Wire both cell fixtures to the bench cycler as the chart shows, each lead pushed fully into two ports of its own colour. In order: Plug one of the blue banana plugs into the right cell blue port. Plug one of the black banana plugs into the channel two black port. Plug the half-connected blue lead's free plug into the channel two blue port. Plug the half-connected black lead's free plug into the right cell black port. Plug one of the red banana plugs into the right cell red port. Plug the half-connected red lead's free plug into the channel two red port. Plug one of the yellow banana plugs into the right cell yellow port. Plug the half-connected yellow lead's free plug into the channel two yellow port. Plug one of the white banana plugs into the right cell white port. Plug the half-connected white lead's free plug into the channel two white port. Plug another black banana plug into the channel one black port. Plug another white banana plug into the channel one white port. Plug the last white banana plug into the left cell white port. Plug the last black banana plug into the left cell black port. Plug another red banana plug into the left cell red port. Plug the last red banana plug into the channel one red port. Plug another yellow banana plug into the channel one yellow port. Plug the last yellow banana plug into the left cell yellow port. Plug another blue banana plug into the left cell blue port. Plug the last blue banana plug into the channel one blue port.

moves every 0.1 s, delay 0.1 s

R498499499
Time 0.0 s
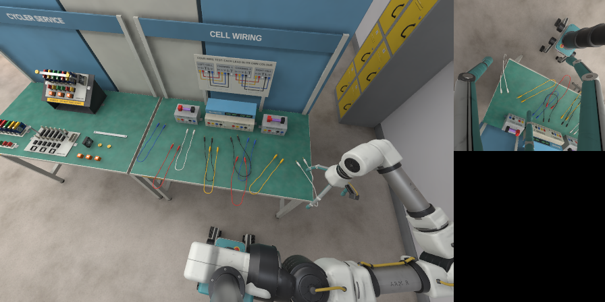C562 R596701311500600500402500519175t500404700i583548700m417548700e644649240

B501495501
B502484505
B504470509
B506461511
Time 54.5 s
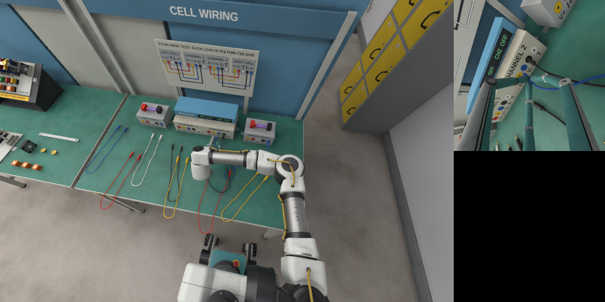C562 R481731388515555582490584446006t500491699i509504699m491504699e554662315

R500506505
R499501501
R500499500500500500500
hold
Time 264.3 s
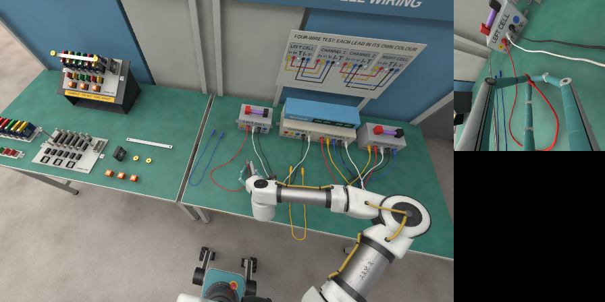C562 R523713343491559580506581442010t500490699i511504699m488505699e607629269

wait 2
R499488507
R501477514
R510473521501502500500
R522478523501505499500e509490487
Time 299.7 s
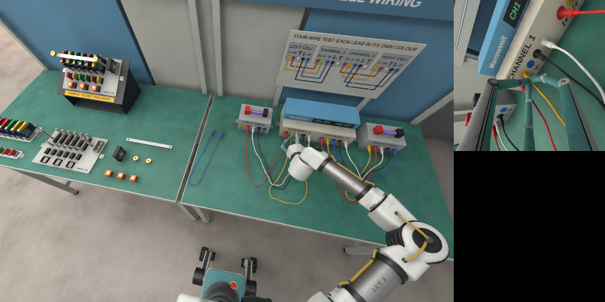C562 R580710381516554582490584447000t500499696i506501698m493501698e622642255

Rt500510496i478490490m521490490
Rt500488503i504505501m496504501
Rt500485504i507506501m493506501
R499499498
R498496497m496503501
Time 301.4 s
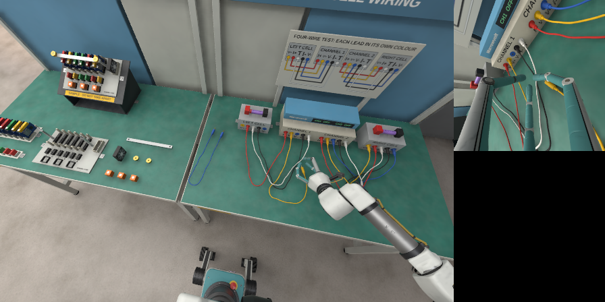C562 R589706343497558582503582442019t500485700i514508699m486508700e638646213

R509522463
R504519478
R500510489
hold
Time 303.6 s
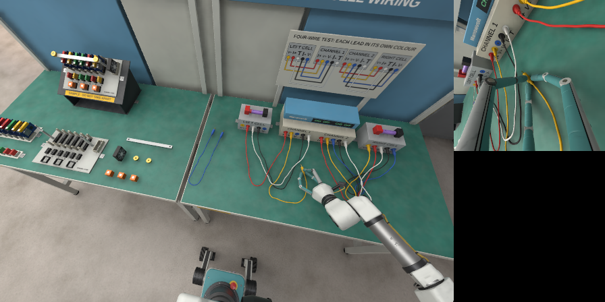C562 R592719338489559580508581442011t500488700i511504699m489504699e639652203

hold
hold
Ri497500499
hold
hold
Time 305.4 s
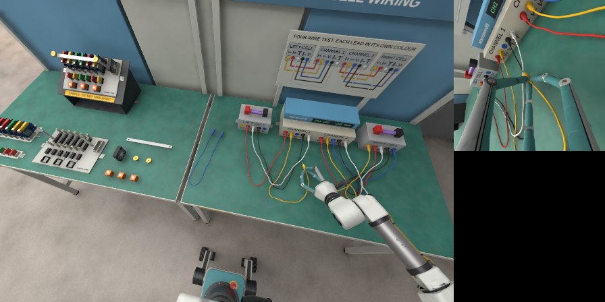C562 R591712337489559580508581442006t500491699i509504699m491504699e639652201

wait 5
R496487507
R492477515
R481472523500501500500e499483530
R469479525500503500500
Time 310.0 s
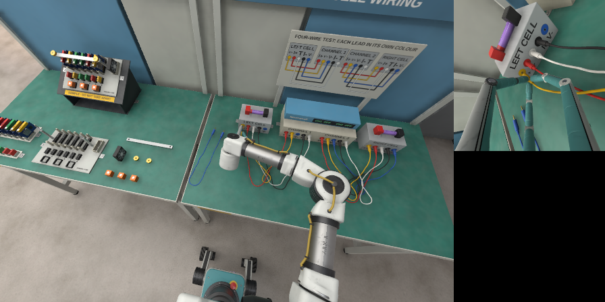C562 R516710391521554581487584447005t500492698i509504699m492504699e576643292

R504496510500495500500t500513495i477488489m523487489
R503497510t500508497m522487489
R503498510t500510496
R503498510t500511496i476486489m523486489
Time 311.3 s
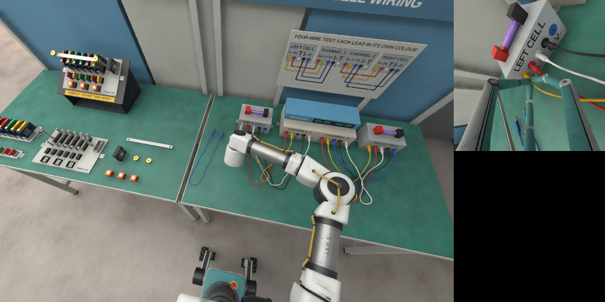C562 R517709395516554582490584446000t500500695i508505699m493505699e579643291

R499500496
hold
Rt500509497i480490491m521490490
Rt500509496i478490490m522490489
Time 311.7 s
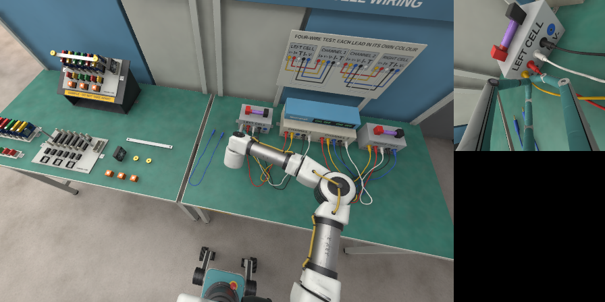C562 R517710393516554583490584447000t500500695i506501698m493501698e579643291

Rt500508496i479490490m521490489
R499499499t500503498i485494493m515493493
R499499498t500493502i497501498m503500498
R498497497t500487504i506506501m494506501
R498493495t500487505i506506502
R496483490t500492503m494505502
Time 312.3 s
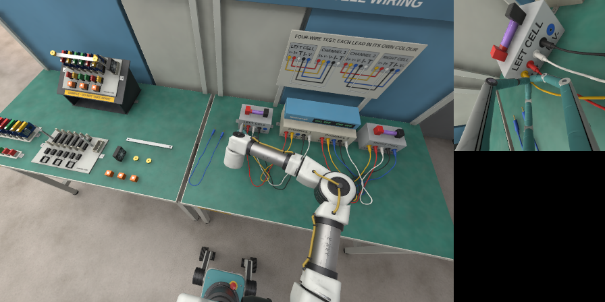C562 R517710393516554582490584447004t500492697i508503697m492503698e579643290

R491476486m497502501
R476477485499503500500
R459484487498506501500
R443493490497509501500e441498518
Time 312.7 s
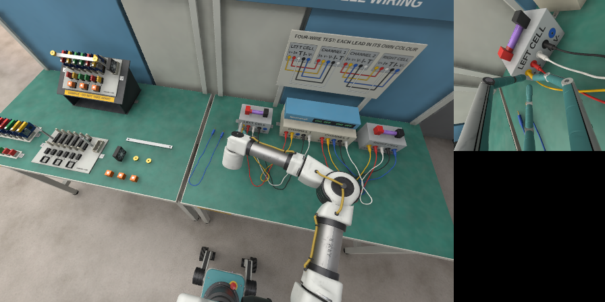C562 R514704389517554582489584447018t500485700i513507700m486508700e578639290

R438499492496511501500
R443506493497510500500
R453515493498507500500
R468526495
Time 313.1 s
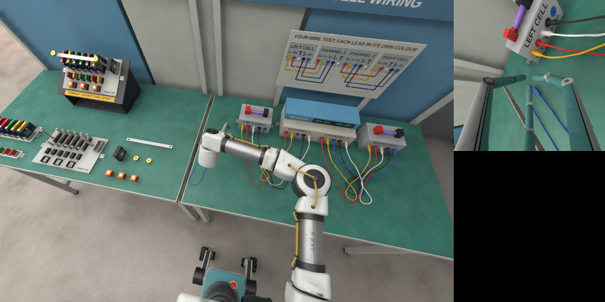C562 R496703387525558578482582445018t500485700i513507700m486508700e558640296

R480531495
R490524496
R496513498500500500500
hold
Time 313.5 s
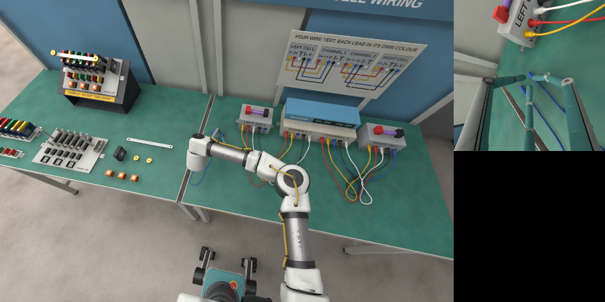C562 R488713385528558576481581445018t500485700i513507700m486508700e548646297

R499499499
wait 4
R500499499
hold
hold
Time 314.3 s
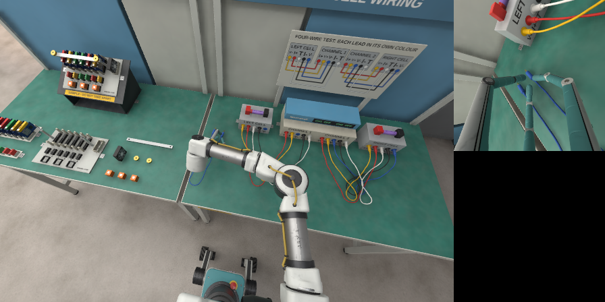C562 R488714385528559576481581445018t500485700i513507700m486508700e548646297

hold
R500499506500502500500
R501501512500503500500
R501508513500503500500
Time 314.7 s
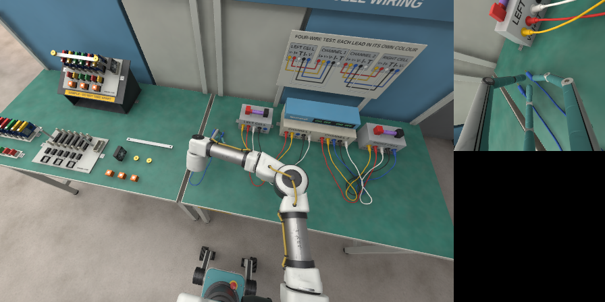C562 R488714386528559576480581445018t500485700i513507700m486508700e548646298

R501514508
R501516503
R500513502
hold
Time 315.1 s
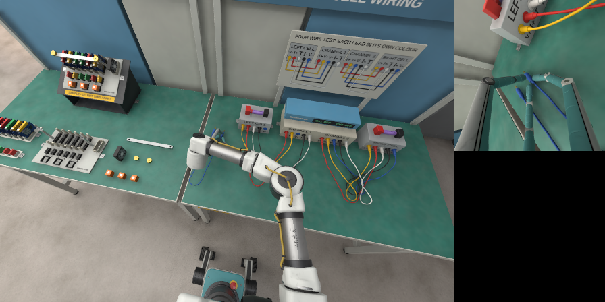C562 R489718389530559575479581445018t500485700i513507700m486508700e545649298

hold
hold
Rt500504500i497500500m502500501
Rt500505499i496499500m504499500
Rt500502499i498501500m501501500
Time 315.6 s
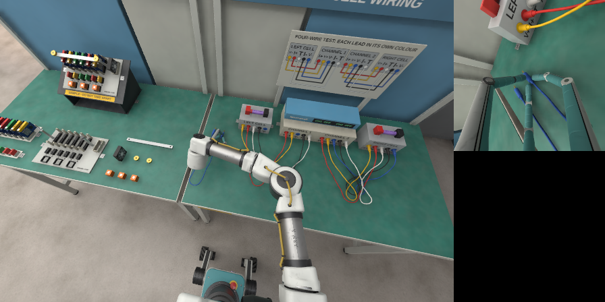C562 R489719389530559575479581445015t500486700i513506699m487506699e545650298

Rt500503499i496499499m504500499
hold
hold
Rt500501500
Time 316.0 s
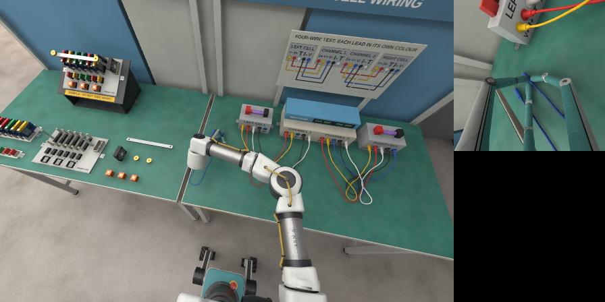C562 R489719389530559575479581445007t500490699i509504699m490504699e545651298

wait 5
R500498499
R500496499
R499495499
R499492499
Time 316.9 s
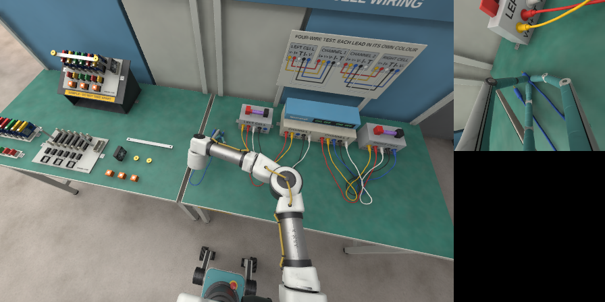C562 R489719389530559575479581445007t500491699i509504699m491505699e545650298

R499489499
R499484499
R499481499
R499484500
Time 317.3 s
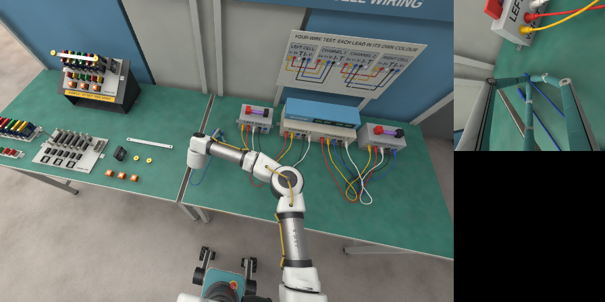C562 R489716389530559575479581445007t500491699i509504699m491505699e545649298

hold
hold
hold
hold
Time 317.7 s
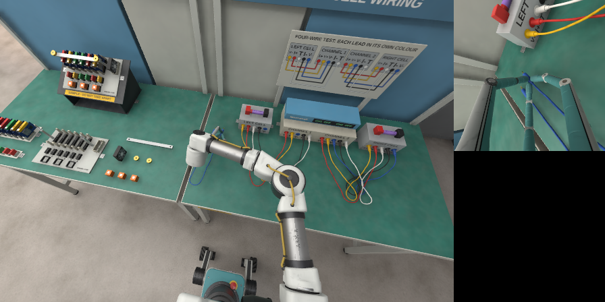C562 R489713389530559575479581445007t500491699i509504699m491505699e546647298

R501486496
R504475493
R518471489501498500500
R533479487501497500500e542482494
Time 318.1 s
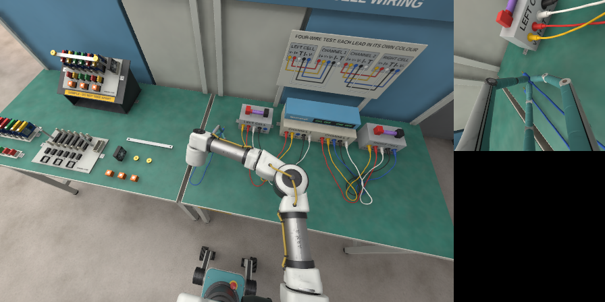C562 R490708388530559575479581445007t500491699i509504699m491505699e547645297

R549489487501495499500
R558494487501495499500
R562497486501494499500
R563497485501494500500
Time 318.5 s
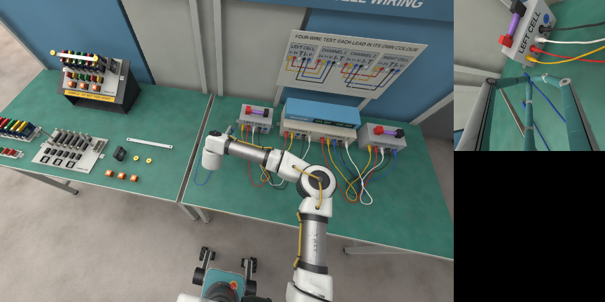C562 R506703384526557578483582446007t500491699i509504699m491505699e564639294

R564498485502494500500e567496472
R563498486502494499500e565496468
R562498486502494499500e562497464
R558500488501494499500e557501463
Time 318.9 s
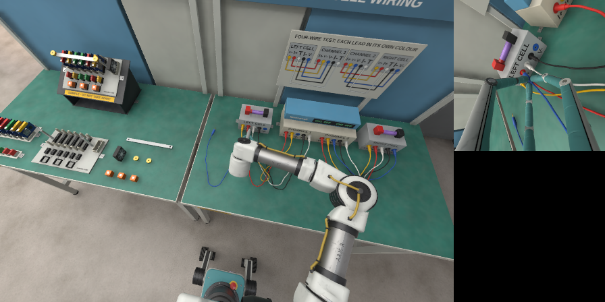C562 R527703380520555581487583447007t500491699i509504699m491505699e587637286

R546504495e542504471
R530510502
R514516510500499499500
R506518513
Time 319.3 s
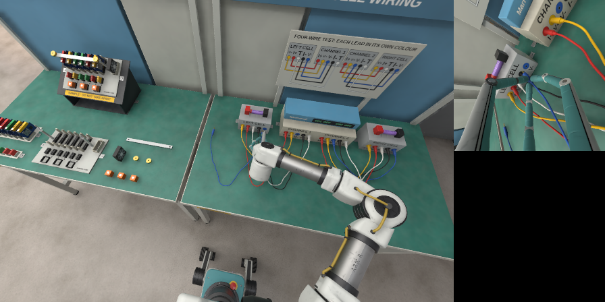C562 R541705379516554582489584447007t500491699i509504699m491505699e602637276

R501513510
hold
R499501501
hold
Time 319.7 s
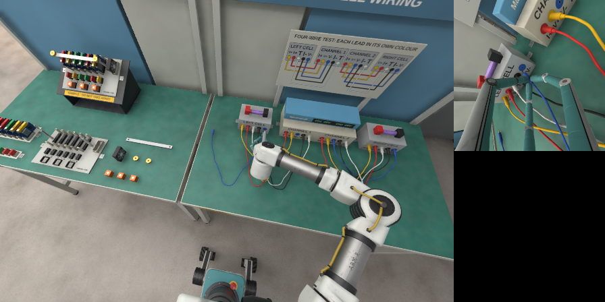C562 R543710382516554582490584447007t500491699i509504699m491505699e602641277

hold
R502499501
R505499502499501501500
R505500503
R503499504
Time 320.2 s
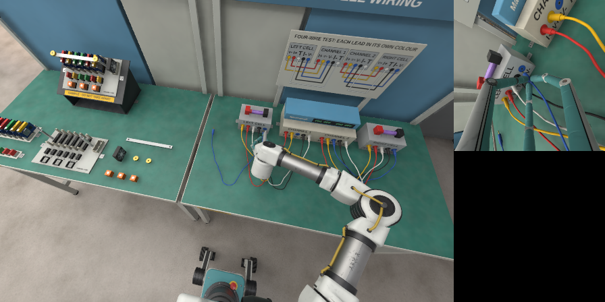C562 R544710383516555582490584446007t500491699i509504699m491505699e602641276

R501499506
R501498507
hold
R499499502i497499499m503499499
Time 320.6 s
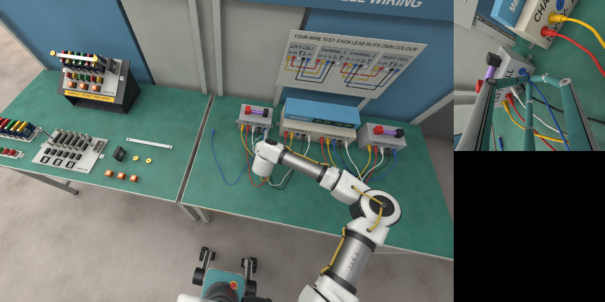C562 R545710385517555582489583446007t500491699i509504699m491505699e602641276

hold
Rt500501500
hold
R500498500t500503499i495498499m505498499
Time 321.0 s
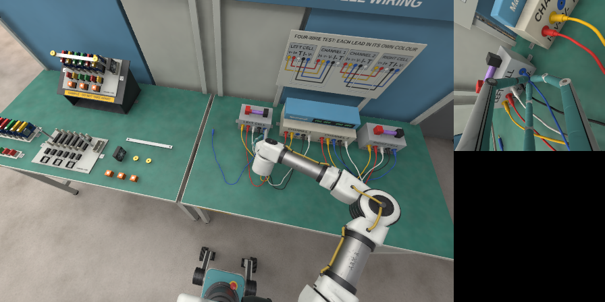C562 R545710385516555582489583446006t500492699i509504699m491505699e602641277

R500497503501500499500t500509496i487493495m513493495
R501497506501499499500t500516493i479488490m521488490
R502497509i478488490m522488490e498499501
R503497510t500506498i485492494m514492494
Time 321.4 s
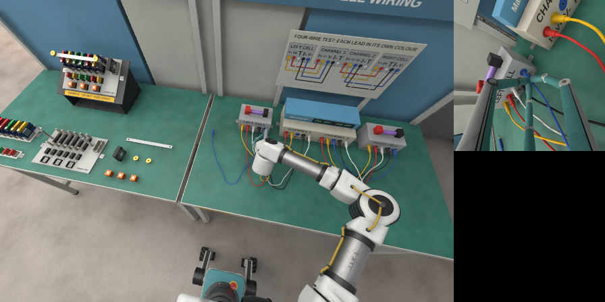C562 R545710386517555582490584446001t500496696i507504698m492504698e602641277

R503497510t500505499i484491493m516491493
R502497510t500506498i483490492m517490492
R503498511t500507498i481489491m519489491
R503498511i480487491m520488491
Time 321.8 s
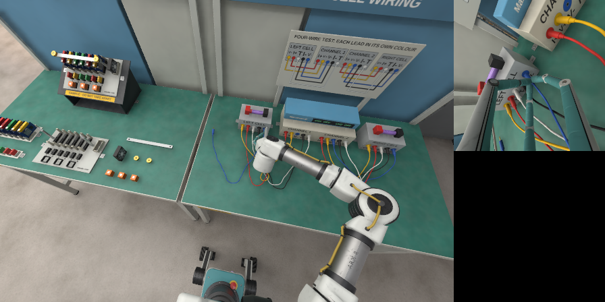C562 R546710389516555582490584446000t500500695i507506699m492506699e602641278

hold
Rt500507498i478486490m521486490
R502498506t500508497i477485489m523485489
Rt500509496i476484488m524484488
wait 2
R501499503
R500500500
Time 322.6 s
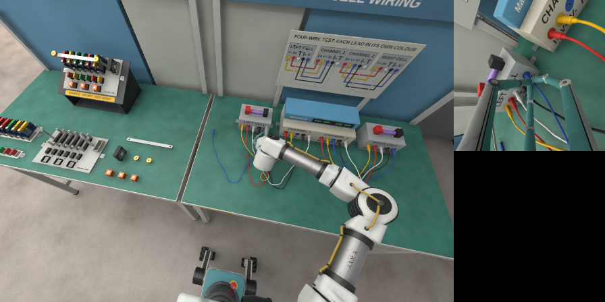C562 R546709390516555582490583446001t500501695i507506699m492506699e601641278

R500501497
R499501496501500500500
R499500496
hold
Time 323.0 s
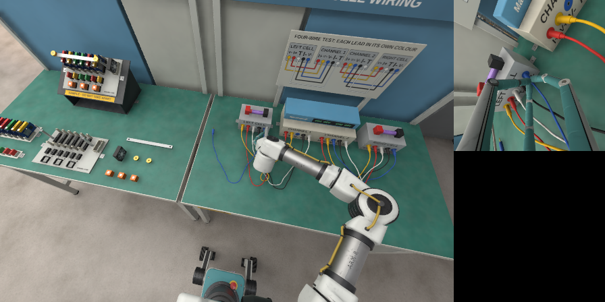C562 R546710389516554582490584446000t500499695i507504699m492504699e602642277

hold
R499499497
R499498496t500506498i482491492m517491492
R498496495t500495501i496498497m505498497
R498492494t500487504i505504501m496504501
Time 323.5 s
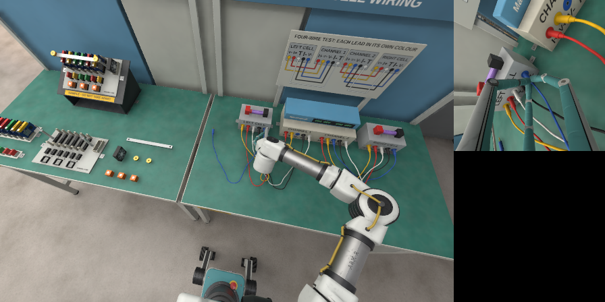C562 R546710388516554582490584447000t500499696i506502698m493501698e602642277

R495484490t500487504i507506502m494506502
R489476486e501486497
R473476488500499500500i503502500e491486505
R456484493499497500500m499501500e478491515
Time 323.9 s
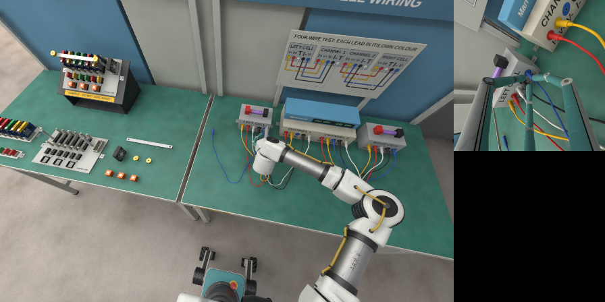C562 R544704385516554583490584447017t500485700i513507700m487507700e603639276

R440493500498496500500e466497524
R433497503498496500500e459499527
R430498503498496500500e454501528
R430499503499496500500e452502526
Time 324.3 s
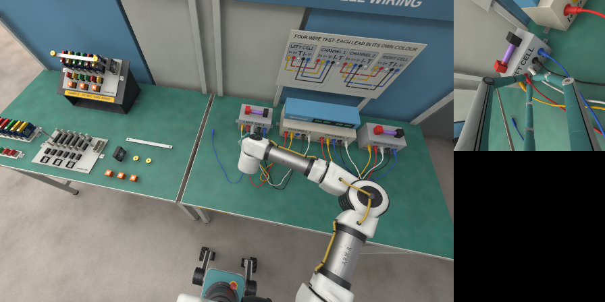C562 R524702384512556582492583445018t500485700i514508699m487508700e593636282

R430499503499495500500e453504523
R430499504499495500500e451505521
R430499504498495500500e449506519
R432500503498496500500e448508517
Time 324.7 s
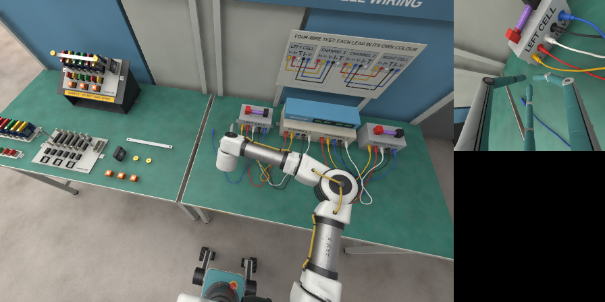C562 R501702386508557582495582443018t500485700i514508699m487508700e576636290

R439506502499496500500e454510513
R450514501e461514510
R464526501e469518508
R476533500500499501500
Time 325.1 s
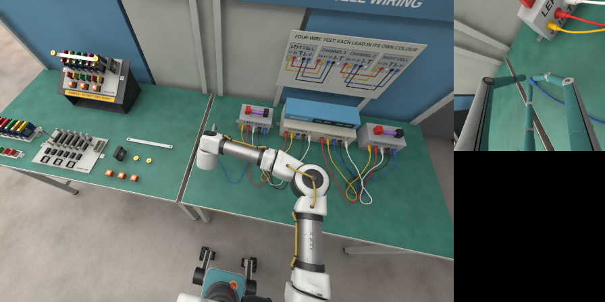C562 R481705387505559581497581441018t500485700i514508699m487508700e560639296

R487526500
hold
hold
R499499498
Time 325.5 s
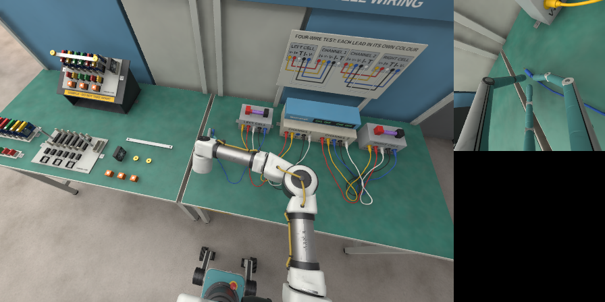C562 R477713386504559581497581441018t500485700i514508699m487508700e554644296

hold
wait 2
R501504506500499499500
R502508513
R502512518500498500500
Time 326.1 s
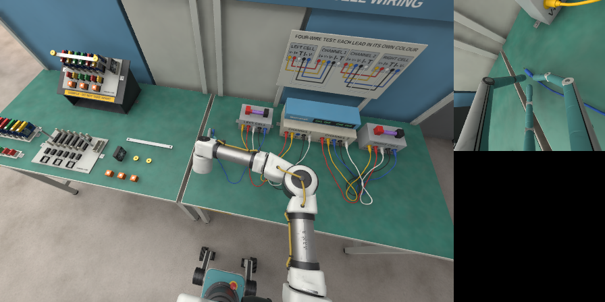C562 R477713386504559581497581441018t500485700i514508699m487508700e554645297

R501512517500498500500
R501510512
R500508507
R499505502
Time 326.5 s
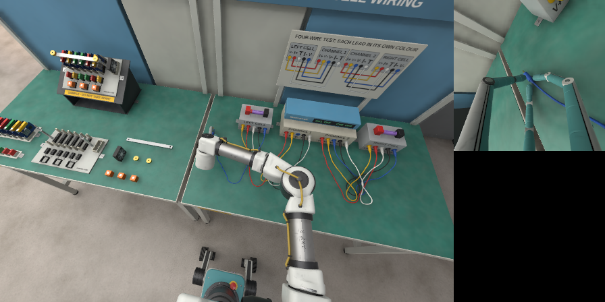C562 R478718392503559581499581441018t500485700i514508699m487508700e553648297

hold
hold
Rt500503500i498501501m502500501
Rt500505500i496500501m504500501
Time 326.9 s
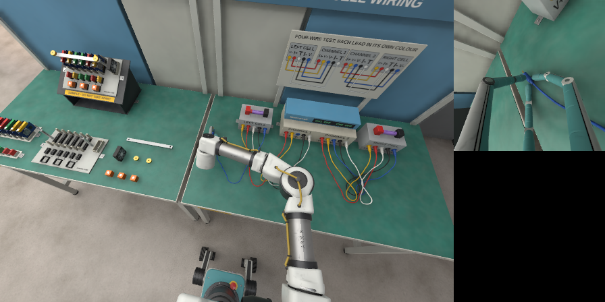C562 R477719393502559581499581441016t500485700i513506699m488505699e553649297

Ri496500500
Rt500503499i496499499m505499499
Rt500501500i498501500m501501500
Ri498501500m501502500
